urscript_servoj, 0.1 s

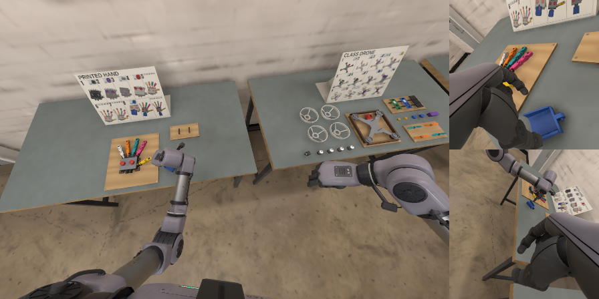R joints -4 76 132 103 -70 -47, 350 -311 298, 0 0 -100, 9 100 0, 13, tips 15 27 124, 22 67 126, 5 44 74, -11 40 66, -27 38 59. L joints 3 -5 93 -40 -85 72, 441 337 84, 0 0 -100, -29 -96 0, 45, tips 15 -5 125, 24 -87 126, 5 -44 74, -11 -40 66, -27 -38 59. Torso joints 604. Base. Camera 218 6 843, 39 4 -92, 11 -99 0
servoj([-0.0618, 1.3235, 2.3121, 1.8000, -1.2291, -0.8155]) # right
rq_move(221) # right
set_thumb([0.015, 0.027, 0.124]) # right
set_index([0.022, 0.067, 0.126]) # right
set_middle([0.005, 0.044, 0.074]) # right
set_ring([-0.011, 0.040, 0.066]) # right
set_little([-0.027, 0.038, 0.059]) # right
servoj([0.0607, -0.0919, 1.6312, -0.7058, -1.4900, 1.2553]) # left
rq_move(136) # left
set_thumb([0.015, -0.005, 0.125]) # left
set_index([0.024, -0.087, 0.126]) # left
set_middle([0.005, -0.044, 0.074]) # left
set_ring([-0.011, -0.040, 0.066]) # left
set_little([-0.027, -0.038, 0.059]) # left
set_torso([0.604])
set_base([0.000, 0.000, 0.0000])

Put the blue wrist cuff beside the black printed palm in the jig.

servoj([-0.0625, 1.3247, 2.3123, 1.8007, -1.2278, -0.8158]) # right
set_index([0.022, 0.067, 0.125]) # right
set_ring([-0.011, 0.040, 0.065]) # right
set_little([-0.027, 0.038, 0.060]) # right
servoj([0.0554, -0.0912, 1.6044, -0.7068, -1.4656, 1.2757]) # left
set_middle([0.005, -0.043, 0.074]) # left
set_ring([-0.011, -0.040, 0.065]) # left
